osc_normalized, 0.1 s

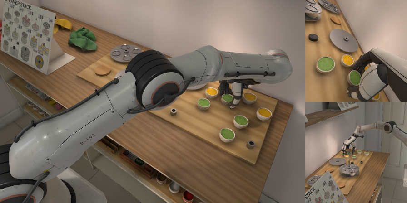R 784 -259 889, 1 0 -100, 76 65 1, 60, tips 21 26 176, 34 107 178, 9 107 178, -14 57 94, -30 55 84. Base. Camera 55 -348 1514, 60 39 -70, 55 -83 1

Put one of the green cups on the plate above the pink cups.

[0.000, 0.000, 0.000, 0.000, 0.000, 0.000, 0.23, 0.000, 0.013, 0.000, 0.000, -0.013, 0.000, 0.000, -0.012, 0.000, 0.000, 0.000, 0.000, 0.000, 0.000, 0.000, 0.000, 0.000, 0.000]
